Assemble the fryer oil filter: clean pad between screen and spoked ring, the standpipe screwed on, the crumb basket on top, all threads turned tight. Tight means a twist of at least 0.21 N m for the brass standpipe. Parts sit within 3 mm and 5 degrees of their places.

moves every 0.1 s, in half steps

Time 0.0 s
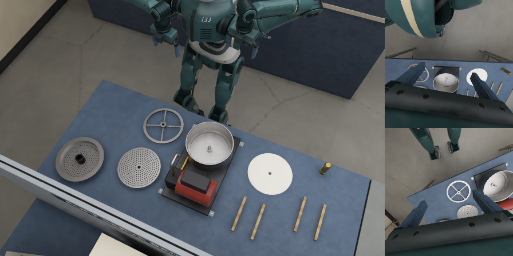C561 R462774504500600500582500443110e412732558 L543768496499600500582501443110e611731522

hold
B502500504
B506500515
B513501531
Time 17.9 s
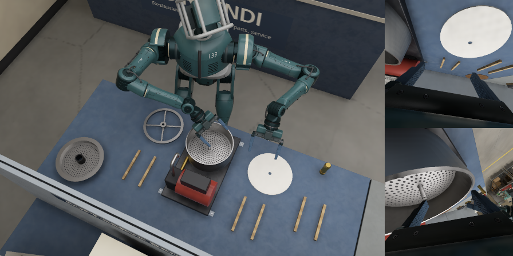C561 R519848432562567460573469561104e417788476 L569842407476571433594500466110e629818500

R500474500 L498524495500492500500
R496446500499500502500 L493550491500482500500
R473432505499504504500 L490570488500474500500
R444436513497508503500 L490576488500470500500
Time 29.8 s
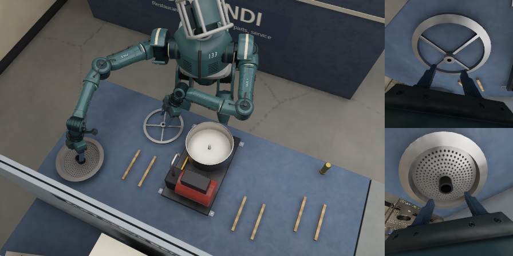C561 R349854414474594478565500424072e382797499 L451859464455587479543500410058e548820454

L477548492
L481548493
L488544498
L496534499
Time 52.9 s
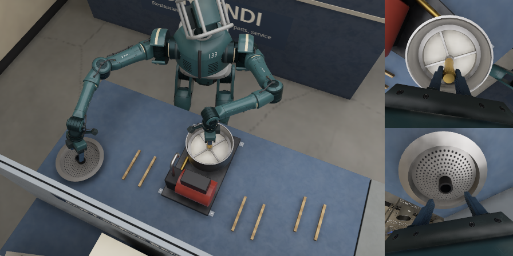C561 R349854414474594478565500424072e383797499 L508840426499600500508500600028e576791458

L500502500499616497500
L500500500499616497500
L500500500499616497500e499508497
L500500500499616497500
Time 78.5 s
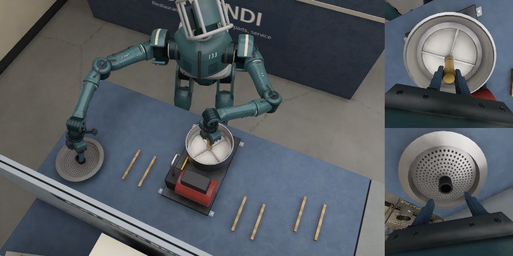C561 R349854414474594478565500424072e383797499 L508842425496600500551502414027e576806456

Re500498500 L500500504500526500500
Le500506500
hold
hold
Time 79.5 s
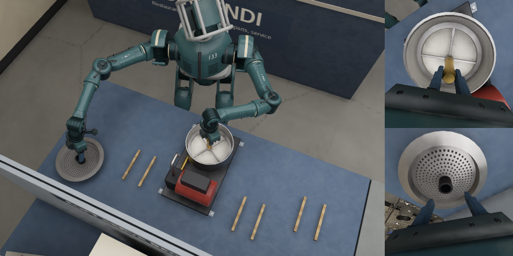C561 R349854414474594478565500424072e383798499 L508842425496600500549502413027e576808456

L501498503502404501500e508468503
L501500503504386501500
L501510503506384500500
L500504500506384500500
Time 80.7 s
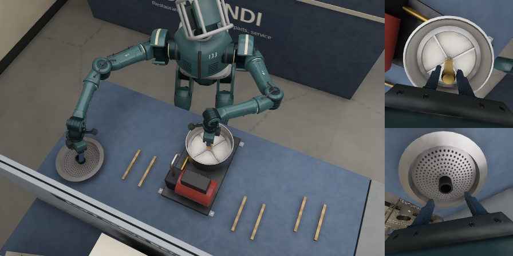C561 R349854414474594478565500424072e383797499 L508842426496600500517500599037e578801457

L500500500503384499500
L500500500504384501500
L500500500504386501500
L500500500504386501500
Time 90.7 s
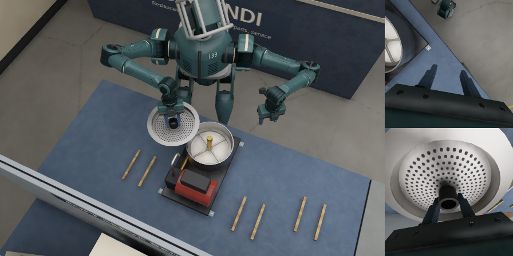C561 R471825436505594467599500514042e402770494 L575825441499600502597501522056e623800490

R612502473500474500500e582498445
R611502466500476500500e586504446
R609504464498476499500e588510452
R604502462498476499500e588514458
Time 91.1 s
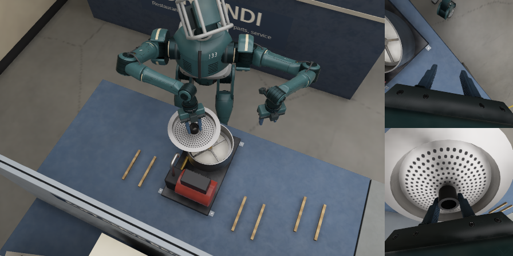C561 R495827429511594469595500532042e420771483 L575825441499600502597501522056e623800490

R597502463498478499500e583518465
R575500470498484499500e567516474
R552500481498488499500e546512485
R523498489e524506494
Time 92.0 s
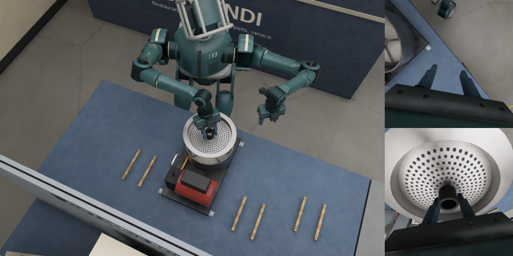C561 R510827423514594469590500543042e436775477 L575825441499600502597501522056e623800490

R498524499
R498530499
R500530500
R499536502
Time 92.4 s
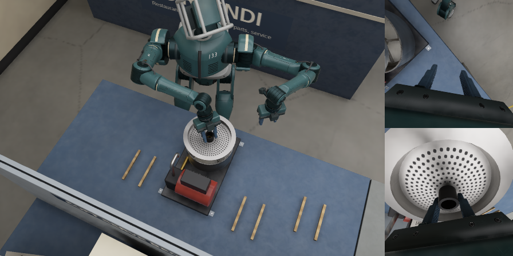C561 R509833423515594469590500543042e436777476 L575825441499600502597501522056e623800490

R499544502
R500548500
R500546500
R500540500
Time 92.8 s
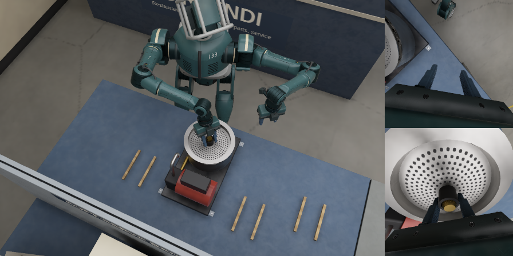C561 R509845423514594469591500543042e435781474 L575825441499600502597501522056e623800490

R500528500
R499522502
R499518502e503502499
R499510502e503500499
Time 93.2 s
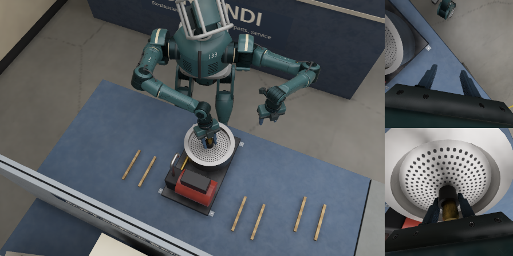C561 R509850423514594469591500543042e435783473 L575825441499600502597501522056e623800490

Re502498501
hold
hold
hold
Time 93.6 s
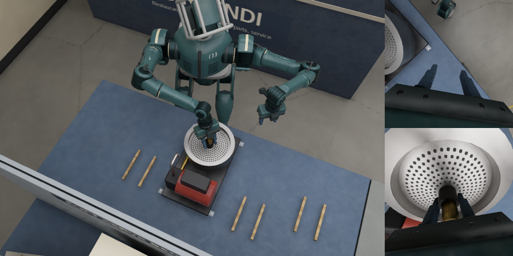C561 R509850423514594469590500543042e436783473 L575825441499600502597501522056e623800490

R500504500500500500524
hold
hold
hold
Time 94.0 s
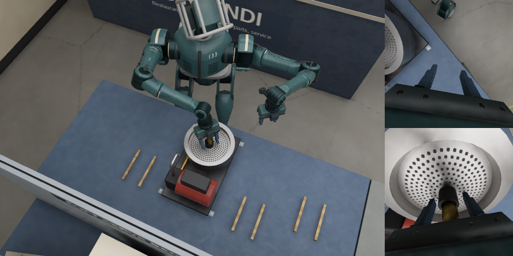C561 R509850423514594469590500543066e436783473 L575825441499600502597501522056e623800490

hold
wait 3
R500486500
R500462500
R500440500
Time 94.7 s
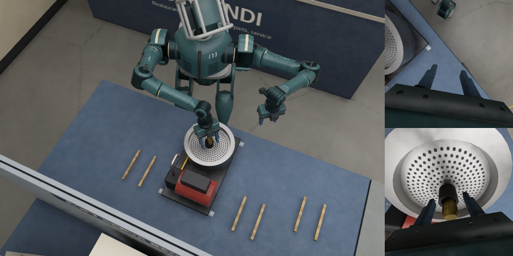C561 R509847423514594469590500543066e435782473 L575825441499600502597501522056e623800490

R502432501
R492428504
R478428509502504501500
R449444522500510500500e456464526
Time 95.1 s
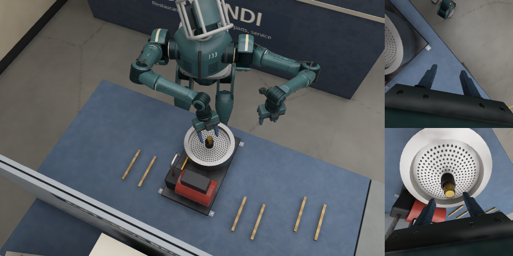C561 R507832424514594469591500542066e434776476 L575825441499600502597501522056e623800490

R415472535500518500500e422466537
R390490543501522498500e403476543
R383498546503522499500e398486550
R384500549502524501500
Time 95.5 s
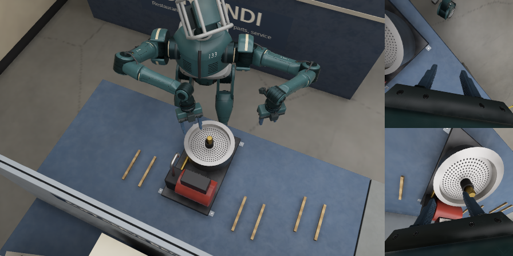C561 R489827431511594467595499530066e415770485 L575825441499600502597501522056e623800490

R384500549502524501500
R382500548500524500500
R381500545500524500500e413510574
R383500546501524503500e420516579
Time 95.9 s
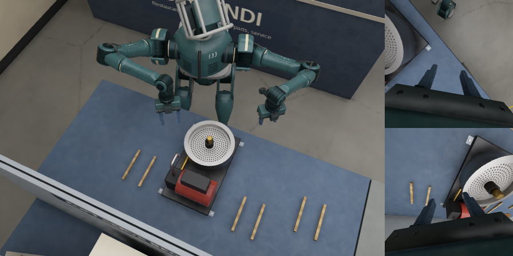C561 R461827442505594466599499511066e394772500 L575825441499600502597501522056e623800490

R384500549502522501500e425526581
R386500548502522501500
R392500543502522501500
R413502534501518503500
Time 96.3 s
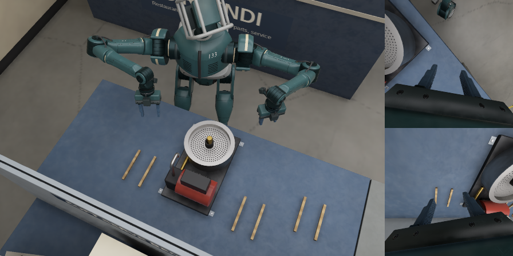C561 R437827452499594466600499495066e379779517 L575825441499600501597501522056e623800490

R438502524501512503500
R462500516502508501500
R483500506
hold
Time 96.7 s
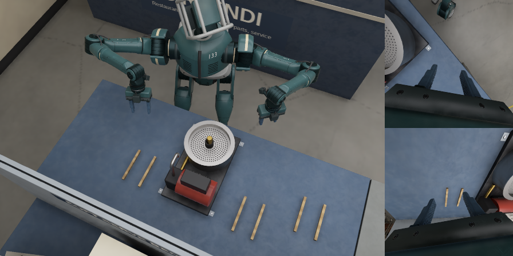C561 R428827456497594467599499488066e374784524 L575825441499600502597501522056e623800490

hold
hold
hold
hold
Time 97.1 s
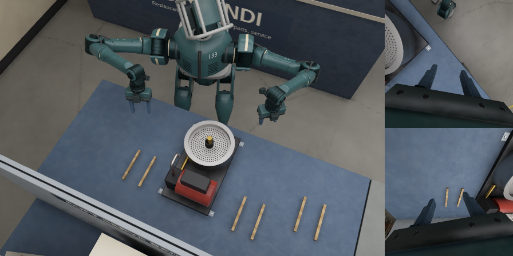C561 R428827456497594467599499488066e374784524 L575825441499600502597501522056e623800490

hold
hold
hold
hold
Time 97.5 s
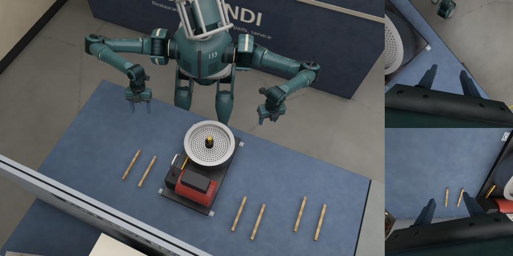C561 R428827456497594467599499488066e374784524 L575825441499600502597501522056e623800490

done
